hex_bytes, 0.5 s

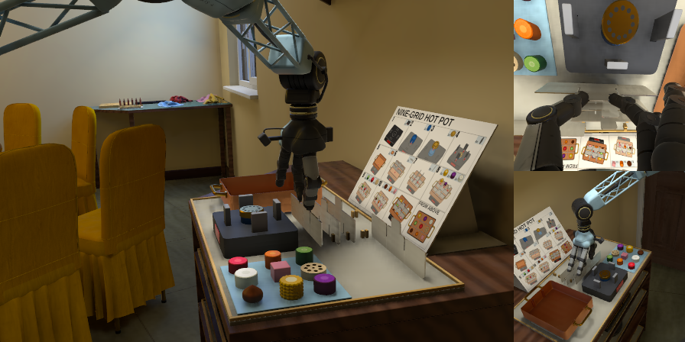R 94 315 1098, 0 100 3, -19 -3 98, 34, tips 0 -31 175, 30 113 166, 0 27 177, -30 111 168. Camera 424, -1 23 97, 100 4 0

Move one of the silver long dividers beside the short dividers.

5457D147E8048147E3DF08008008008007778448008008008007E880E
